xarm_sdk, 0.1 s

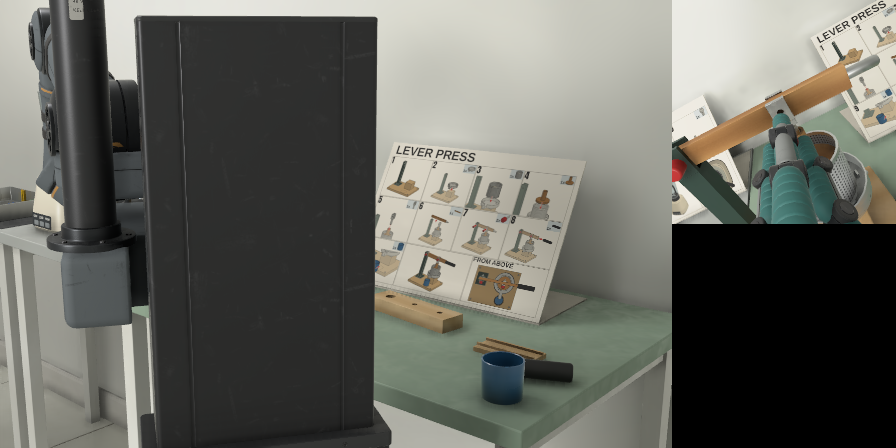R 606 -24 258, 56 -83 -2, -80 -54 25, 20. Base. Camera -956 133 484, 95 -24 -22, -24 -97 0
arm.set_servo_cartesian([606.2, -24.1, 258.2, 94.3, -75.2, 29.7])
arm.set_gripper_position(134)
base.move(0.0, 0.0, 0.0)

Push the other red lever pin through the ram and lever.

arm.set_servo_cartesian([608.9, -28.0, 257.7, 94.3, -75.2, 29.7])
arm.set_gripper_position(76)
